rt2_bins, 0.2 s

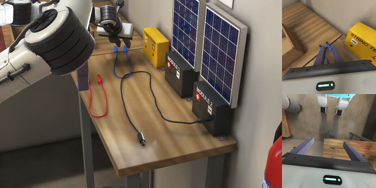R 372 3 285, 0 0 -100, 0 100 0, 128. L 639 645 45, 36 61 -71, 86 -51 -1, 30. Camera 260 -918 767, 24 83 -51, 96 -27 1

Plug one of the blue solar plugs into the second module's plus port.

0 128 128 128 128 128 128 0 132 135 118 128 127 127 196
